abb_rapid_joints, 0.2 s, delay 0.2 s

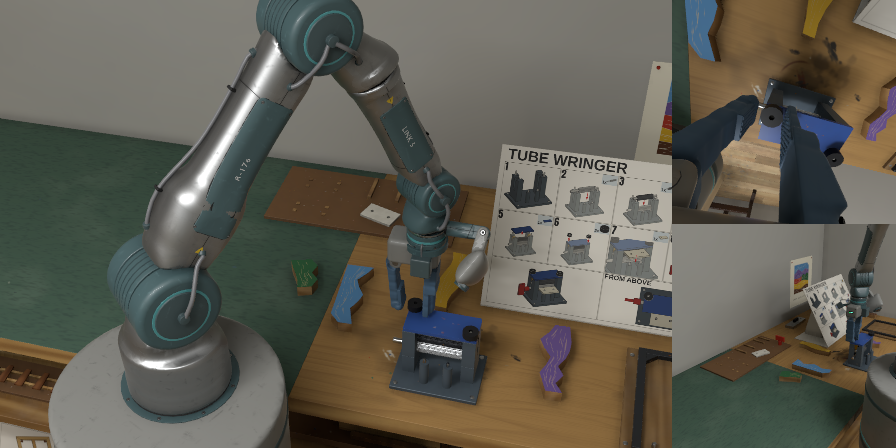R joints 28 31 124 0 24 137, 416 -205 123, 0 0 -100, 26 -97 0, 33. Torso joints 265. Base. Camera -662 -733 1238, 66 43 -62, 52 -85 -3
MoveAbsJ [28.0,31.2,124.4,0.0,24.4,137.2], vmax, fine, tool0;
g_MoveTo 32.9;
Set_torso [264.8];
Set_base [0.0,0.0,0.0];

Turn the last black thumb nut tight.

MoveAbsJ [26.1,31.3,123.9,-0.6,24.4,85.0], vmax, fine, tool0;
